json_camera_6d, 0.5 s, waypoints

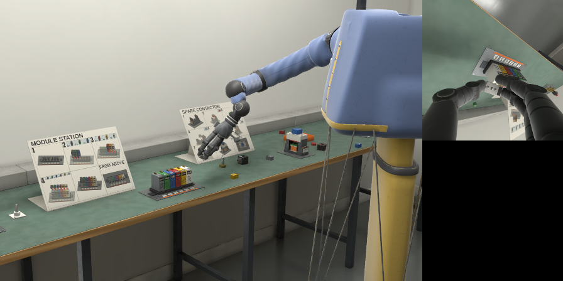R -26 63 2542, -61 79 9, -29 -11 -95, 22, tips 0 -24 176, 15 14 175, -15 27 178. Base. Camera 853, 1 -97 -25
{"arm": {"position": [-0.026, 0.063, 2.542], "rotation": [0.736, 0.609, -0.296, -0.290, -0.112, -0.950], "gripper": 0.022, "thumb": [0.000, -0.024, 0.176], "index": [0.015, 0.014, 0.175], "middle": [-0.015, 0.027, 0.178]}, "base": [0.000, 0.000, 0.000]}

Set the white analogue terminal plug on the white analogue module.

{"arm": {"position": [-0.049, 0.058, 2.541], "rotation": [0.785, 0.615, 0.070, -0.008, 0.123, -0.992], "gripper": 0.007, "thumb": [0.000, -0.019, 0.174], "index": [0.015, 0.016, 0.176], "middle": [-0.015, 0.016, 0.175]}, "base": [0.000, 0.000, 0.000]}
